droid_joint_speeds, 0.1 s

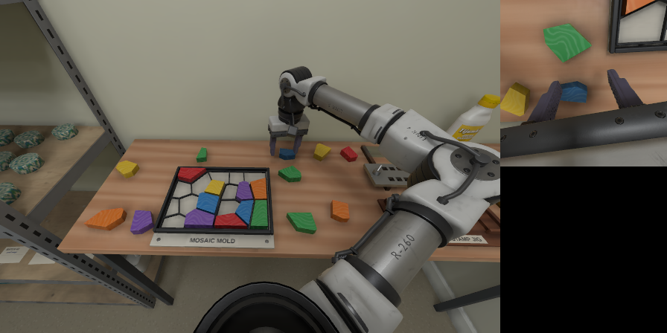R joints 50 105 -87 96 -74 91 27, 760 -2 79, 0 0 -100, -34 94 0, 68. Torso joints 612. Base. Camera 250 15 503, 69 13 -71, 19 -98 0

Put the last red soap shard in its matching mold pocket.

[0.22, 0.01, -0.12, -0.44, -0.05, -0.07, 0.52, 0.38, 0.000, 0.000, 0.000, 0.00]
